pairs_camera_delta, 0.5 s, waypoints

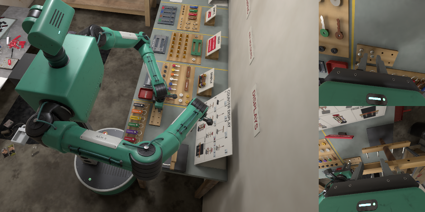R 124 109 1122, -21 48 85, -16 84 -52, 50. L 4 16 1431, -1 52 86, -17 84 -51, 27. Base. Camera 1299, 1 -52 -85

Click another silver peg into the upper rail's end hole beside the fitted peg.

R: position x=+0 y=+0 z=+0 | L: position x=+0 y=+18 z=+28 rotation rx=+0.0 ry=+0.0 rz=-0.1 | base forward=+0 left=+0 turn_left=+0.0
